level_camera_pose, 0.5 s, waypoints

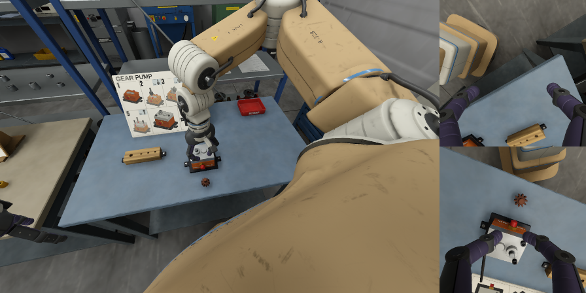R -57 434 295, -1 100 1, -88 0 -48, 28, tips 0 -23 146, 0 22 147. L -430 407 58, 1 100 2, -95 0 32, 97, tips 0 57 146, 0 -56 146. Base. Head -41 52. Camera 598, 0 79 61, 100 0 0
R486608324499600501412500452028t500500500i500500500 L392602265501600502405500532097t500500500i500500500 B500500500 E500500

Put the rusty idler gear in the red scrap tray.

R487626315500600500402500481028 L392602264501600502405500532097 B500500499
